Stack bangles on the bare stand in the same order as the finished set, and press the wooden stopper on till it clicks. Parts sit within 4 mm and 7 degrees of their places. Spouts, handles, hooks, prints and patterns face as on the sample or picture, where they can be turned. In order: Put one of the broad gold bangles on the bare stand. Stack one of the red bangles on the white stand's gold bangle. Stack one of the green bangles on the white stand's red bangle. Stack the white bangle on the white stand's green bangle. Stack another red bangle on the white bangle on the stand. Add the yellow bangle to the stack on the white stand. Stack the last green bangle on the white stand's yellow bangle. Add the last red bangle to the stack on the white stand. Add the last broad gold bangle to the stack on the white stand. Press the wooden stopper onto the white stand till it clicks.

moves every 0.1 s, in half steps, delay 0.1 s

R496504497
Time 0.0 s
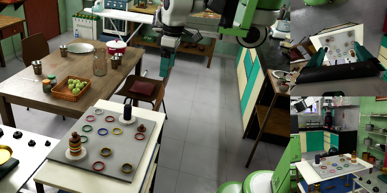C531 R526599452500600500470500405094e523577528

B502501500
B508503500
B516505500
B524508500
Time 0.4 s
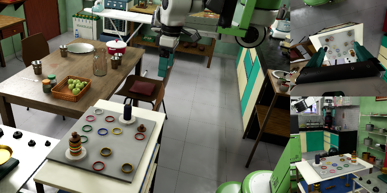C531 R522599452499600500470500405094e519577528

B529510500
B532511500
B533511500
B532511500
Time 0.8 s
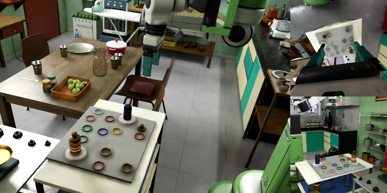C531 R508599452500600500470500405094e504577528

B529511500
B525509500
B519506500
B511504500
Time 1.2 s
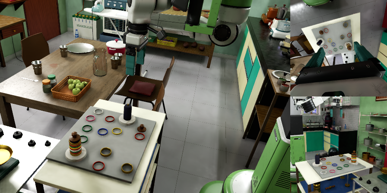C531 R496599452500600500470500405094e492577527

hold
hold
hold
hold
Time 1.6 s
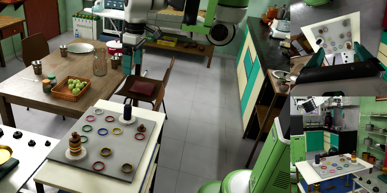C531 R495599451500600500470500405094e491577527

hold
R497516495500500500474e508486521
R498534490e510474531
R498560486498500496500e513472538
R500582480498500490500e513470536
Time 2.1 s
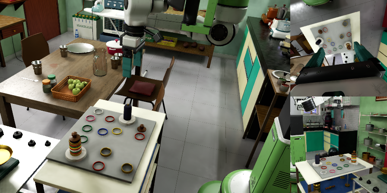C531 R495604450500600500470500405094e492574530

R502598477495500485500e511478532
R503604474493500481500e509518524
R503606474493500481500e509560514
R504608471493500481500e510578506
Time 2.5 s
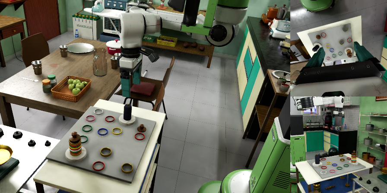C531 R496624446511599497470501405085e493578530

R506608471493500481500e513576505
R505608473493500481500e516574506
R503606474493500481500e523588502
R501608475493500481500
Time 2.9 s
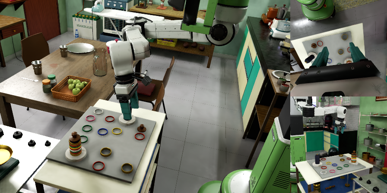C531 R498646441525597492470500405068e495596527

R501608475495500480500
R501606475495500480500
R500608476493500481500
R499606479494500483500e524554491
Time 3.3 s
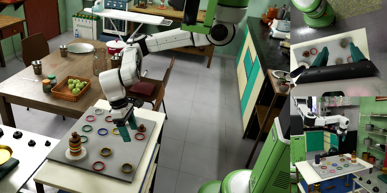C531 R499669435539591488470501405068e499611522

R500600480496500486500e521544488
R500590482498500490500e519538489
R498568487e516528497
R497546493e512516507
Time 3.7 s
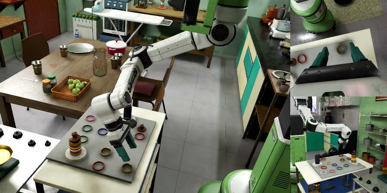C531 R499688432548587485470500405068e502620515

R496526495
R496516497
hold
hold
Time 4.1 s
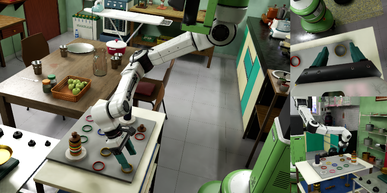C531 R499693431548587485470500405068e503621514

hold
R495504498
hold
R496512497499500498500
R496522497
R496532497
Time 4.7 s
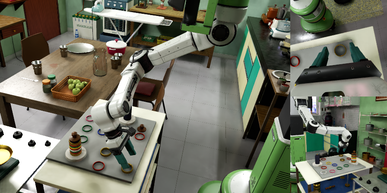C531 R499694431548586485470500405068e503622514

R495538498
R495538498
R495532498500502500477
R496522497
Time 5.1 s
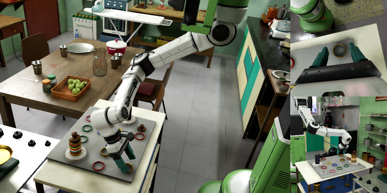C531 R499700431548586485470500405068e505625512

R497516499
R497510499
hold
hold
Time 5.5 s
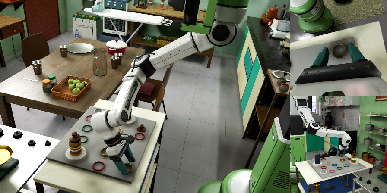C531 R499702431548586484469500405056e505626511

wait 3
R496504497500500500496
hold
R494508496
R493508494
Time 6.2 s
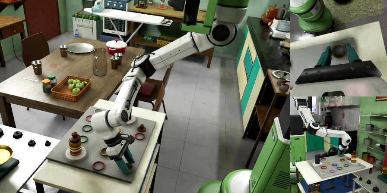C531 R499702431548586484469500405048e505626511

hold
hold
R495508498
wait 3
R495496498
R495480503e495484531
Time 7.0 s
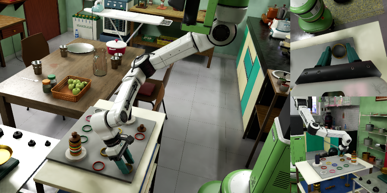C531 R498702431548586484469500405048e505625511

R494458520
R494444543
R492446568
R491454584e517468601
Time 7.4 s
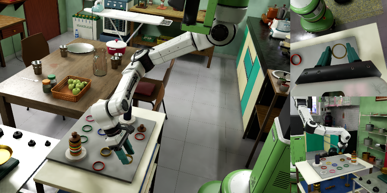C531 R498691440547587484469500405048e504620522

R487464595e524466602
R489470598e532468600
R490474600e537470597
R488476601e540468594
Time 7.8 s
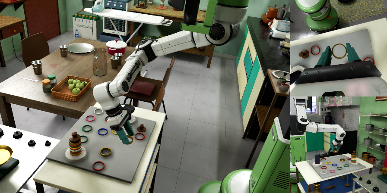C531 R496683461547587484469500405048e510614540

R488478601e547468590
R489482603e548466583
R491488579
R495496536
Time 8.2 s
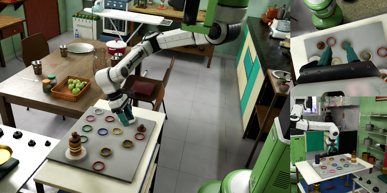C531 R495678481547587484469499405044e517608554

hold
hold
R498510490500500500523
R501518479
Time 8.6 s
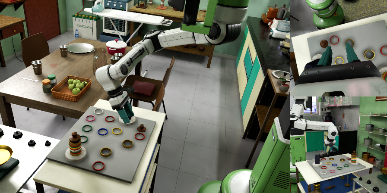C531 R495678481548587484469500405044e517608554

R504534461
R505546445
R505554445
R504556456
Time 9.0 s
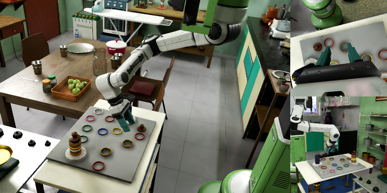C531 R497687472548586484469500405061e515614547

R501548473
R498534486
R496520495
R496514497
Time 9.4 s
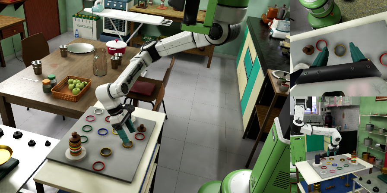C531 R497694468548586484469500405067e515619543

hold
hold
hold
R497516499502500499500
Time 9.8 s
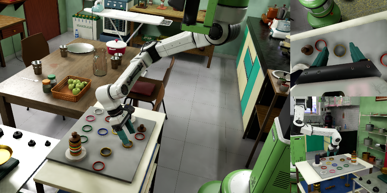C531 R497694468548587484469499405067e515619542

R497528499e507500510
R497536499
R496536500500500500478
R497530499
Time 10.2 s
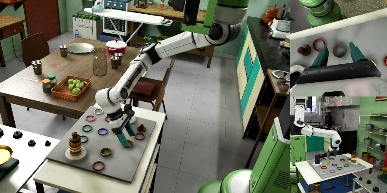C531 R497700468548586485469500405067e515621540

R496522497
hold
hold
hold
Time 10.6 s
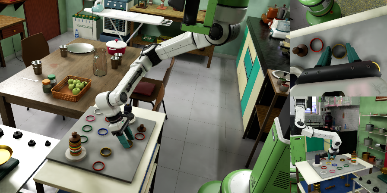C531 R497702468548587485469500405048e515622540

hold
R496504500500500500496
hold
R497504499
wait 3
R497492499
R496476502
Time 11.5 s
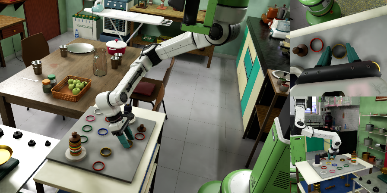C531 R497702468548587485469500405048e515622540

R493454519
R492438539
R490434562e524448575
R490440578e532446578
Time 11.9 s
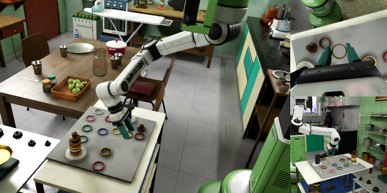C531 R496689476547587484469500405048e517615549

R490446587e541448578
R490452591e547450575
R489456594
R489458594
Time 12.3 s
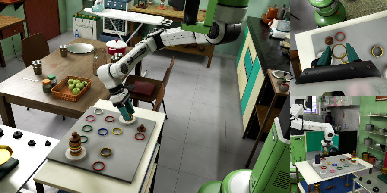C531 R495678496547587484469500405048e524605562

R489466589
R489478580
R492494557
R492508535
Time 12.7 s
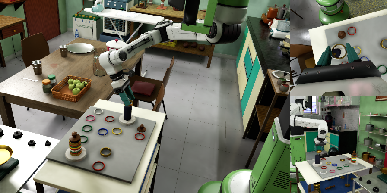C531 R494672512548587484469500405048e530599569

R494514516
R496512506
hold
hold
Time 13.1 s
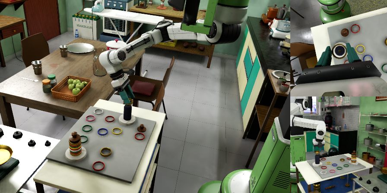C531 R494674515548587485469500405048e531600569

R496504497
hold
R497506499
R497516499
R497526499e513502509
R497536499
R496544500
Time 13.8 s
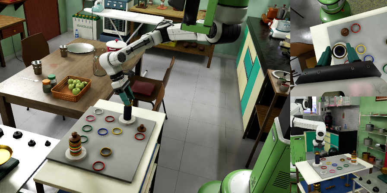C531 R494677515548587485469500405048e531601569

R497556499
R496566497
R497572499
R497570499
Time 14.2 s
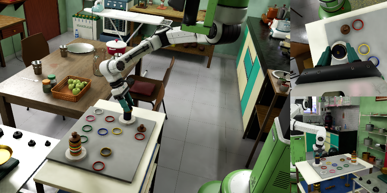C531 R494689515548586485469500405048e531609565

R497554499e513516498
R497534499501500502520
R497520499
hold
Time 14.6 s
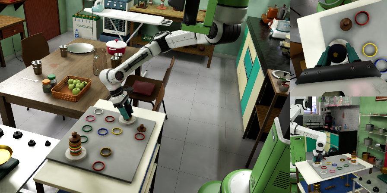C531 R494698515548587485469500405048e530612563

hold
hold
hold
hold
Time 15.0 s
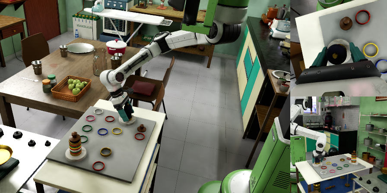C531 R494698515547587485469500405068e530612563

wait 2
R497492499
R497478499
R497454499
R495432498
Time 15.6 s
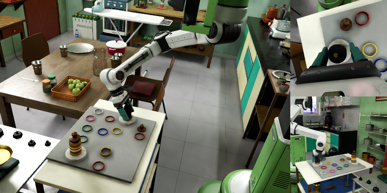C531 R494695515547587485469500405068e531609565

R485420501501500502500e509446533
R473426499503500505500
R454460497505500515500
R440498495508500525500
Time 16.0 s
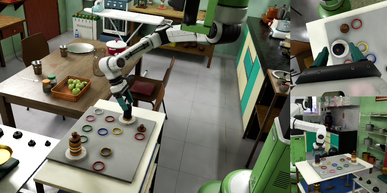C531 R490679515544589486469500405068e529601568

R435520498510500531500
R435528498509500533500
R437538499510500535500
R442548499510500535500
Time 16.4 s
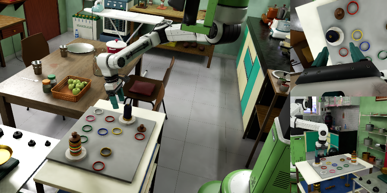C531 R477682515523597493469500405068e528603566

R455556499510500531500e522522505
R467558500508500527500e525524506
R482548500506500517500
R491536500502500508500
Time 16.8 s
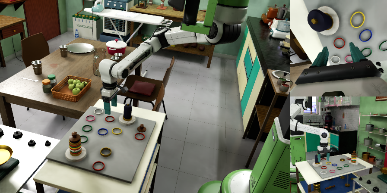C531 R469692515502600500469500405068e529609564

R496524500
R497516499
hold
hold
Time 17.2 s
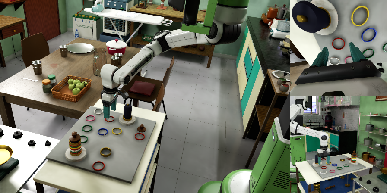C531 R469696515500600500469500405068e530610564

hold
R496516500
R496530500
R497538499
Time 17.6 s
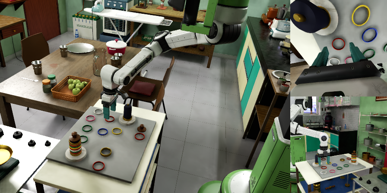C531 R468699515500600500469500405068e530612563

R497538499500500500477
R497530499
R497520499
R497512499
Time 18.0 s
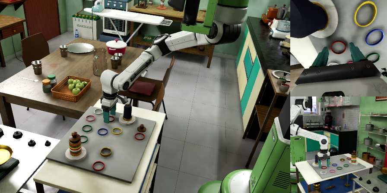C531 R469704515500600500469500405060e530615561

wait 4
R497504499500500500496
hold
hold
R497492499e510484517
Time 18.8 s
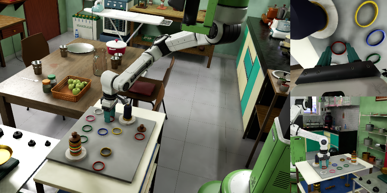C531 R469705515500600500469500405048e531615561

R497478499e511476524
R500454500e515468531
R506432499e520460537
R520418500e528452544
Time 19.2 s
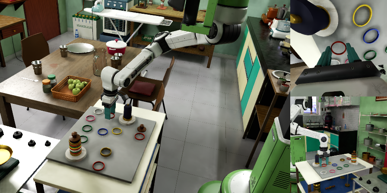C531 R469695516500600500469500405048e531610565

R535416499502500499500e538452548
R552424502e551456551
R566436500e559462550
R571456500e566472546
